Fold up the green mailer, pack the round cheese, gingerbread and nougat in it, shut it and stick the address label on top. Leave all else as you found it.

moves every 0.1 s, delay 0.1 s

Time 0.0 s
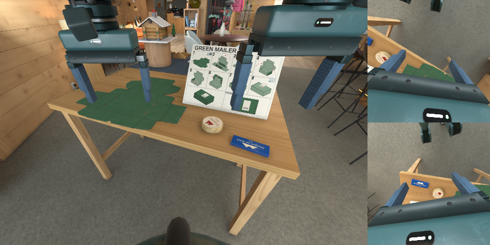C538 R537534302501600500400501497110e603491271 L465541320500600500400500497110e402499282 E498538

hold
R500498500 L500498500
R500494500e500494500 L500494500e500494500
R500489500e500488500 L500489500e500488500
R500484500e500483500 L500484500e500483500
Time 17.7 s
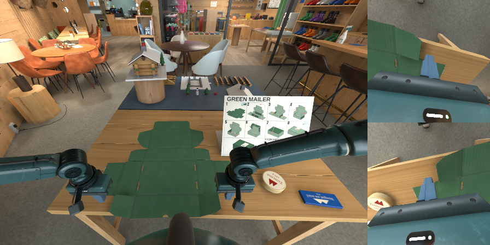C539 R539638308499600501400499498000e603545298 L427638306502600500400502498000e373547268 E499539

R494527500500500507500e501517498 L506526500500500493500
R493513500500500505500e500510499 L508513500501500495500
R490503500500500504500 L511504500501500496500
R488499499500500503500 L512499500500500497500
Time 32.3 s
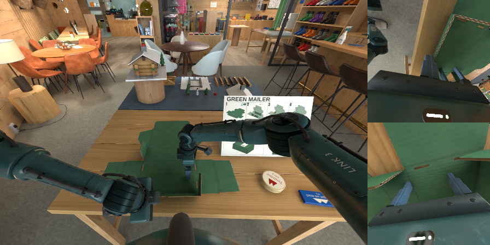C539 R504649346500600500501500400090e560559312 L476633304519592535491467594000e397554296 E499539

L501516475493502500500
R500509499 L505526472492502500500
R500484500e506486502 L525520484495501500500
R502456503e512468504 L548508496
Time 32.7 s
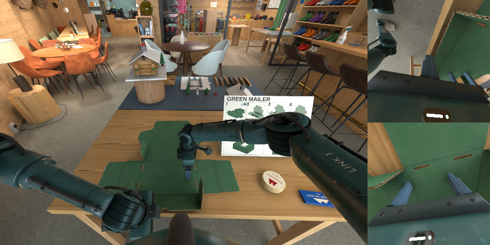C539 R504647345500600500502500400090e562557311 L481641293520595525493476597000e403561297 E499539

R512447524504500500500 L559502501
R522460543507500500500 L560502501e560515518
R524483549507500500500 L556502502e556511513
R520500542506500501500 L549501502e548508507
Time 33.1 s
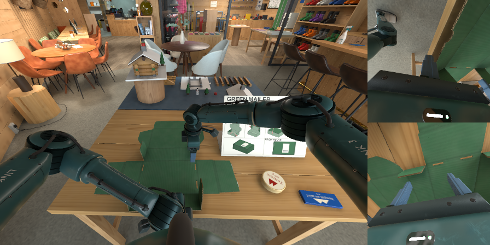C539 R511630361500600508502508400090e565548312 L506642294519595525493476597000e428567305 E499539

R512504527505500500500 L533501500
R506503513503500500500 L517500500
hold
L501501500
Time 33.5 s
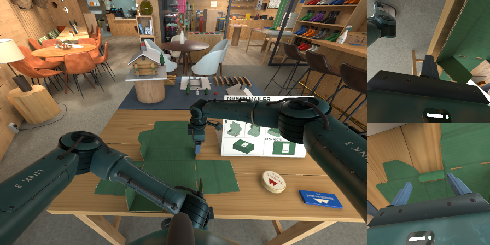C539 R515632368500599512502512401090e565550312 L516642294519595525493476597000e437569306 E499539

hold
hold
R500517501 L496502505500501500500
R499533502 L493504510
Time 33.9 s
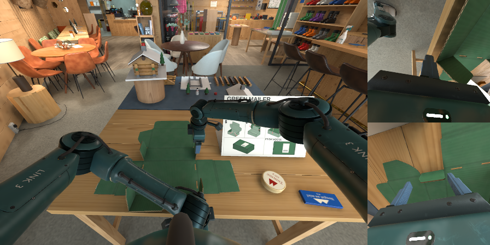C539 R515634369500599512502512401090e564551312 L515643295520595525493476597000e436569306 E499539

R499528499 L495502509499501500500
R500513497501500499500 L498498504
R501504493 L500494502501500500500
R500501491 L500491505503499500500
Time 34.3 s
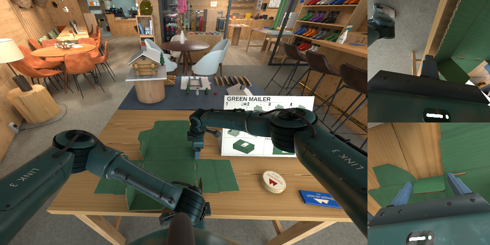C539 R515642367500599513502513401090e563556312 L514642297520595525494476597000e434568306 E499539

R500499495 L500481517507499500500
R500499496 L500472529512498500500
R500498494499500500500 L500476533517496500500
R500497493498500500500e502494501 L500487530519495500500
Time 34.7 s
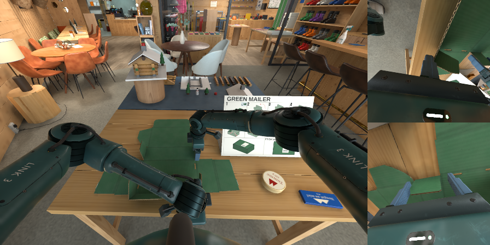C539 R515641365500599513502513401091e565555312 L514633307519590540491461592000e435563308 E499539

R500495491496500500500 L500495523518496500500
R499492490495500500500 L500498517515497500500
R499488487494500500500 L500499510509498500500e507498501
R499483485493500500500 Le503497501
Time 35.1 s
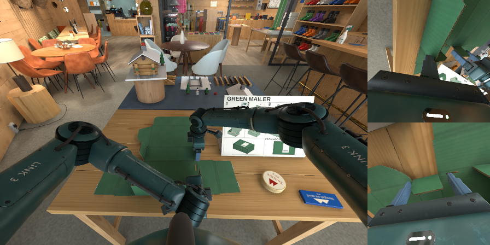C539 R515637362500600508501508400091e566552312 L514631313517580558487444582000e438563308 E499539

R499483480491500500500
R499485476489500500500
R499487472486500500500
R499491469486500500500
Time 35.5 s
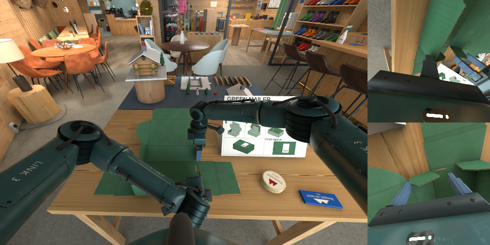C539 R515629354500600495501495400091e569548312 L514631313517580558487443581000e439563308 E499539

R500497467490500500500
R501504466495500499500e512497498
R501512469501499499500e514497497 L500501502
R502518473506500500500e514499497
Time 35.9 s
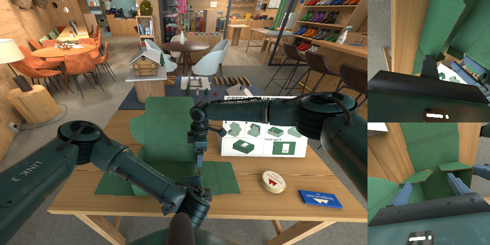C539 R515627343500600494501494400090e575545312 L514631314517579558487443581000e439563309 E499539

R502523479505500500500e508502498 L500501501
R502524486502500499500e502509499
R503522493e499511500
hold
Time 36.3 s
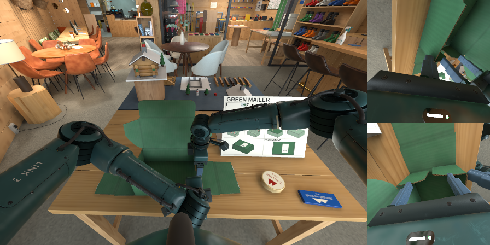C539 R514630338500600505501505400088e578543311 L514632314517579559487443581000e439563309 E499539

hold
hold
R504518496
R504518495
R505518493494501500500
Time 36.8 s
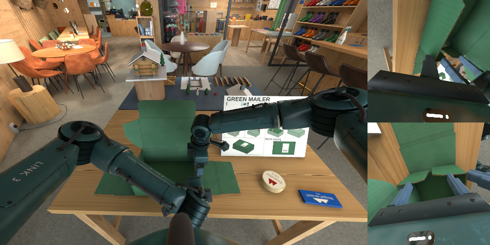C539 R514629338500600505501505400088e578543311 L514631313517579559487443581000e439563309 E499539

R505518492 L496500502500500500500
R504517492 L478494489496501500500
L456487477491501500530
R502517494497500499500 L449488479489494498500e450488493
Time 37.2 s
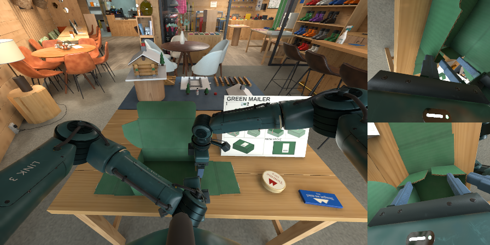C539 R515629336499600503500503400088e578543310 L507629309518582555488446584000e429561308 E499539

L448493489488484497500e450491488
L446497498487476496500e447494482
L443498502487472495500e443493476
L442498504487471495500e444491470
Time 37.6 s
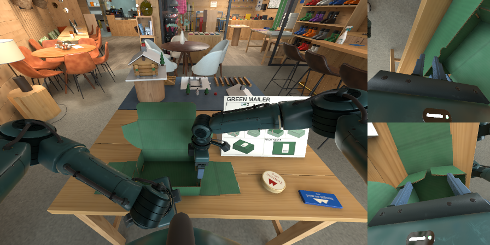C539 R515629336500600502500502400088e578543311 L484626305510590543463463585030e405557300 E499539

R503517496 L442498504487471495500e445488464
L443499504487472495500e450488459
L445500505487471495500e456487458
L448502508487471495500
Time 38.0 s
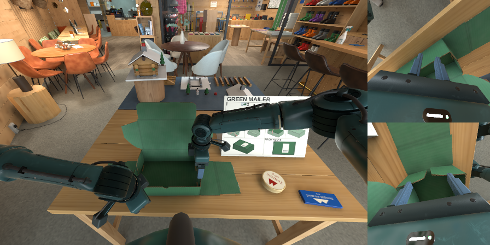C539 R515630336500600501500501400088e579543311 L458625307502596527427483566030e383552283 E499539

L450504513488472495500
L450509520489476494500
L448514527491480493500
L450517532493482493500
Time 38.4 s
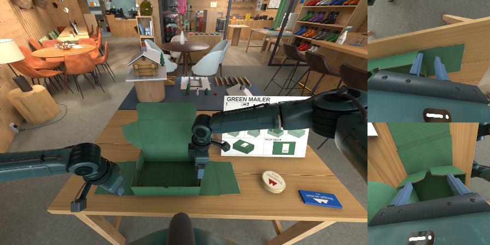C539 R515630336500600501500501400088e579543311 L436628313503599510406499534030e373550268 E499539

L453519536493482493500
L457520536493483494500
L463518532495485495500
L475513522497490496500e505501510
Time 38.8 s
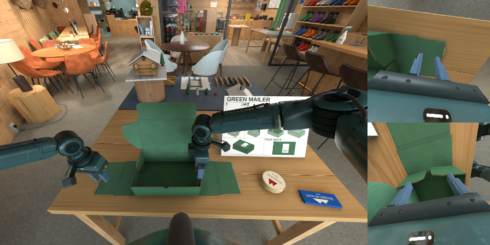C539 R515630336500600501500501400088e579543311 L416636328512599501401512508030e374552269 E499539

L488506512498495498500e503500506
L496502505
hold
hold
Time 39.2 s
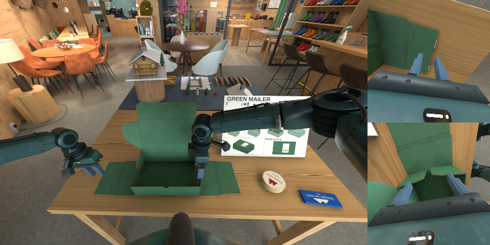C539 R515629336500600501500501400088e579543311 L410639332515599500401515500030e375552270 E499539

hold
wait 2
L500501502
hold
L501501502
